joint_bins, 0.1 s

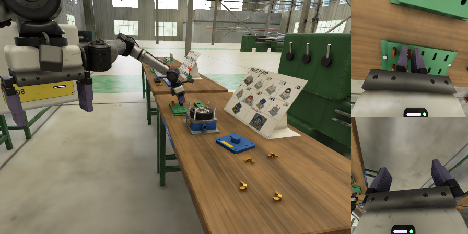R joints 105 26 -88 94 -76 98 -110, 519 -77 1131, 0 0 -100, 0 -100 0, 94. L joints 81 137 -113 99 84 -41 22, 14 767 867, 19 29 -94, 84 -55 0, 13. Torso joints 305. Camera 911 -175 1256, -66 66 -36, 70 72 2

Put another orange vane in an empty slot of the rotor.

128 128 128 128 128 128 128 255 126 129 131 129 130 126 127 35 128
